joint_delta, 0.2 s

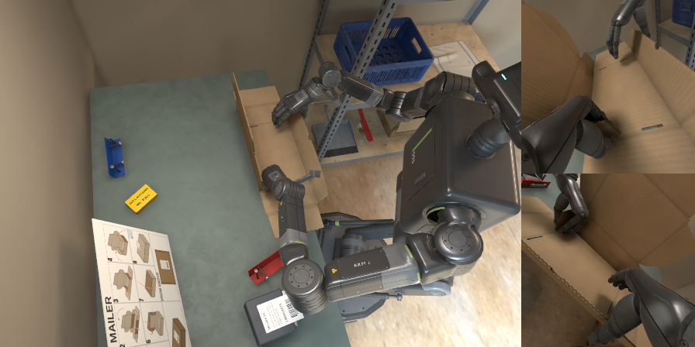R joints 1 31 5 111 55 -74 -31, 410 -279 852, 8 7 -99, 78 62 11, 96, tips 15 -9 124, 21 103 125, 4 103 125, -12 103 122, -28 101 104. L joints 70 27 -104 99 47 -34 47, 402 -32 818, -12 -14 -98, -68 73 -2, 0, tips 12 -29 124, 20 -41 122, 4 -45 124, -13 -49 121, -25 -52 110. Torso joints 343. Base. Camera 429 549 1960, 3 -47 -88, -97 -23 9

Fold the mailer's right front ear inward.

R552544533384628490357500t500500500i500500500m500500500r500501500l500501500 L493503492484521516492500t504487497i500502499m500502498r500502500l498504499 B500500500
